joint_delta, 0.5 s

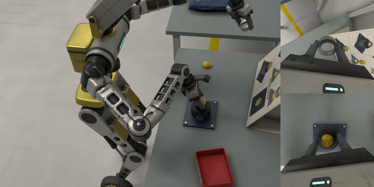R joints 69 38 -67 113 -122 90 53, 480 -112 97, 41 10 -91, 24 -97 0, 62. L joints 89 34 -64 63 -115 93 77, 636 285 214, 38 4 -92, 75 -60 28, 58. Torso joints 394. Base. Camera 596 -1172 1315, -24 64 -73, 97 24 -11

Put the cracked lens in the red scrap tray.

R500497499499499501501470 L500500500500500500501491
